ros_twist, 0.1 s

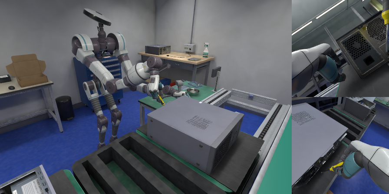R 880 -81 1018, 16 33 -93, 22 -93 -29, 7, tips 23 38 153, 25 75 155, 9 56 79. L 1002 121 923, 78 -11 -62, -60 13 -79, 24, tips 21 -27 153, 22 -89 155, 9 -54 93. Base. Camera 1519 -888 1496, -63 66 -41, 72 69 -1

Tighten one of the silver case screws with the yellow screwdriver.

right_twist: {linear: {x: 0.027, y: 0.068, z: 0.005}, angular: {x: -0.55, y: 0.01, z: 0.12}}
right_gripper: {position: 0.000}
right_thumb: {thumb_x: 0.000, thumb_y: 0.000, thumb_z: 0.000}
right_index: {index_x: 0.000, index_y: 0.000, index_z: 0.000}
right_middle: {middle_x: 0.000, middle_y: 0.000, middle_z: 0.000}
left_twist: {linear: {x: 0.000, y: 0.000, z: 0.000}, angular: {x: 0.00, y: 0.00, z: 0.00}}
left_gripper: {position: 0.024}
left_thumb: {thumb_x: 0.000, thumb_y: 0.000, thumb_z: 0.000}
left_index: {index_x: 0.000, index_y: 0.000, index_z: 0.000}
left_middle: {middle_x: 0.000, middle_y: 0.000, middle_z: 0.000}
cmd_vel: {linear: {x: 0.000, y: 0.000}, angular: {z: 0.00}}
